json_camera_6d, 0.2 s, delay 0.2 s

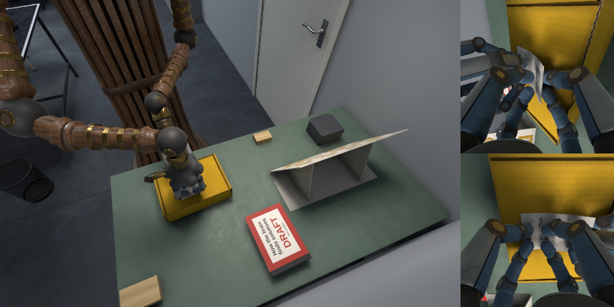R -154 127 843, 1 57 82, 37 -77 52, 24, tips 0 -22 179, 22 0 179, 0 22 179, -22 0 179. L -183 69 882, 35 93 11, -83 26 50, 22, tips 0 21 179, 21 0 178, 0 -21 179, -21 0 179. Base. Camera 849, -2 -58 -81
{"right": {"position": [-0.154, 0.127, 0.843], "rotation": [-0.930, -0.295, 0.219, 0.368, -0.770, 0.522], "gripper": 0.024, "thumb": [0.000, -0.022, 0.179], "index": [0.022, 0.000, 0.179], "middle": [0.000, 0.022, 0.179], "ring": [-0.022, 0.000, 0.179]}, "left": {"position": [-0.183, 0.069, 0.882], "rotation": [-0.434, 0.268, -0.860, -0.829, 0.255, 0.498], "gripper": 0.022, "thumb": [0.000, 0.021, 0.179], "index": [0.021, 0.000, 0.178], "middle": [0.000, -0.021, 0.179], "ring": [-0.021, 0.000, 0.179]}, "base": [0.000, 0.000, 0.000]}

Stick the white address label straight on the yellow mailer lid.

{"right": {"position": [-0.155, 0.132, 0.852], "rotation": [-0.930, -0.296, 0.218, 0.367, -0.770, 0.521], "gripper": 0.025, "thumb": [0.000, -0.022, 0.179], "index": [0.022, 0.000, 0.179], "middle": [-0.001, 0.022, 0.179], "ring": [-0.021, 0.000, 0.179]}, "left": {"position": [-0.184, 0.069, 0.883], "rotation": [-0.439, 0.257, -0.861, -0.824, 0.266, 0.500], "gripper": 0.022, "thumb": [0.000, 0.021, 0.179], "index": [0.021, 0.001, 0.178], "middle": [0.000, -0.020, 0.179], "ring": [-0.021, 0.000, 0.179]}, "base": [0.000, 0.000, 0.000]}
